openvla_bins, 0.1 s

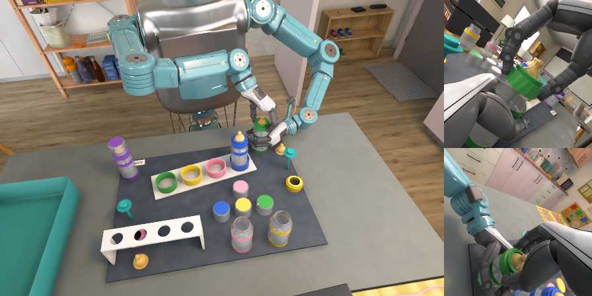R 136 -84 907, 5 69 72, 76 45 -48, 43, tips 14 17 124, 21 74 125, 4 75 125. L 94 -45 958, -96 -1 28, 20 -72 67, 4, tips 16 -33 120, 21 -57 121, 4 -47 121. Base. Camera 734, -5 -69 -72

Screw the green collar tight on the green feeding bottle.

128 128 128 131 157 158 76 128 128 128 128 128 128 128 128 128 128 128 128 128 128 128 0 128 128 128 128 128 128 128 126 130 128 128 128
